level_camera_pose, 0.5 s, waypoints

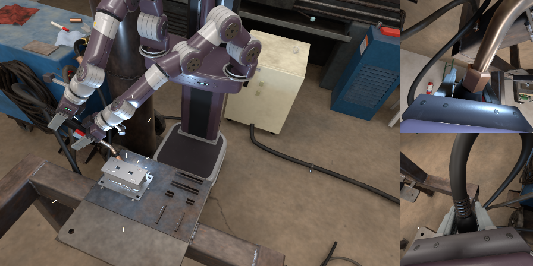R -434 659 616, -64 75 -17, -15 11 98, 41. L -383 749 609, -78 60 -19, 21 -4 -98, 47. Base. Camera 1528, 6 74 67, 100 -8 0
R392665404436575483485511598041 L404687402422560481521496402047 B500500500

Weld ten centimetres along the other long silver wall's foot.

R392664404435574484484508598031 L401685403421559482519496402037
